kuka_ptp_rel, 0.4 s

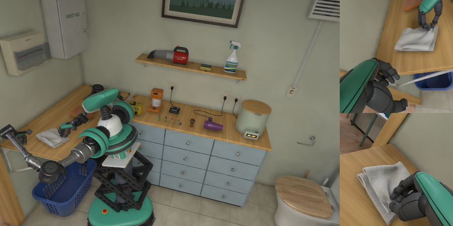R joints 122 23 -98 133 49 -83 100, 426 64 899, 24 7 -97, 93 27 25, 4, tips 16 39 123, 21 58 125, 4 58 125, -13 58 122, -28 60 109. L joints 111 83 -71 99 118 -85 -38, 484 350 1004, 1 0 -100, -52 86 0, 44, tips 15 -18 125, 21 -76 125, 4 -76 125, -12 -77 121, -28 -78 109. Torso joints 141. Base. Camera -606 1178 2011, 18 -83 -52, -96 -28 10

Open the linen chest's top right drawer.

R: PTP_REL {A1 0.00, A2 -0.04, A3 0.22, A4 0.86, A5 0.10, A6 -0.71, A7 0.58}
R: GRIP(20.4)
R: SET_thumb({thumb_x -0.2, thumb_y -3.7, thumb_z -0.5})
R: SET_index({index_x 0.2, index_y 4.3, index_z 0.0})
R: SET_middle({middle_x 0.0, middle_y 4.0, middle_z 0.0})
R: SET_ring({ring_x 0.0, ring_y 4.3, ring_z -0.1})
R: SET_little({little_x 0.1, little_y 5.6, little_z 0.0})
L: GRIP(43.4)
